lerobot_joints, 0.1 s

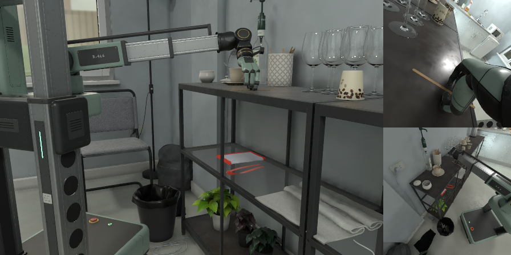R joints 64 96 161 165 -37 -94 85, 277 -712 916, 0 0 -100, -89 -46 0, 8, tips 17 31 106, 18 63 108, 6 44 74, -10 40 66. Torso joints 532. Camera -914 -947 1022, 91 37 -20, 38 -93 -1
{"j1.pos": 63.7, "j2.pos": 96.1, "j3.pos": 160.6, "j4.pos": 165.2, "j5.pos": -37.2, "j6.pos": -94.3, "j7.pos": 85.5, "grip.pos": 8, "thumb_x.pos": 17.3, "thumb_y.pos": 30.8, "thumb_z.pos": 106.2, "index_x.pos": 18.1, "index_y.pos": 63.3, "index_z.pos": 107.7, "middle_x.pos": 6.3, "middle_y.pos": 43.6, "middle_z.pos": 74.1, "ring_x.pos": -10.1, "ring_y.pos": 40.3, "ring_z.pos": 66.4, "t1.pos": 532.0}

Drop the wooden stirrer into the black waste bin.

{"j1.pos": 63.7, "j2.pos": 96.1, "j3.pos": 160.5, "j4.pos": 165.0, "j5.pos": -37.2, "j6.pos": -94.2, "j7.pos": 85.5, "grip.pos": 8, "thumb_x.pos": 17.2, "thumb_y.pos": 31.4, "thumb_z.pos": 105.4, "index_x.pos": 18.0, "index_y.pos": 62.5, "index_z.pos": 107.9, "middle_x.pos": 5.9, "middle_y.pos": 43.8, "middle_z.pos": 73.5, "ring_x.pos": -10.1, "ring_y.pos": 40.2, "ring_z.pos": 66.5, "t1.pos": 532.0}
